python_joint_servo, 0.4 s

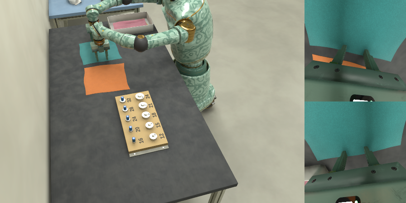R joints 118 1 -99 41 -114 108 -91, 700 -52 17, 0 1 -100, 99 12 0, 50. L joints 116 24 -93 67 131 -112 -4, 674 170 17, 0 0 -100, -99 -12 0, 50. Torso joints 118. Base. Camera 619 1614 1078, -13 -68 -72, -98 18 0
right.servo_j([2.053, 0.014, -1.719, 0.721, -1.986, 1.886, -1.592])
right.gripper.move(0.050)
left.servo_j([2.026, 0.427, -1.615, 1.177, 2.282, -1.946, -0.071])
left.gripper.move(0.050)
torso.move(0.118)
base.move(0.000, 0.000, 0.000)

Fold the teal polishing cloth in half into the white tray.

right.servo_j([2.043, 0.011, -1.720, 0.716, -1.986, 1.877, -1.590])
left.servo_j([2.016, 0.426, -1.614, 1.172, 2.271, -1.938, -0.078])
base.move(0.000, 0.000, 0.001)
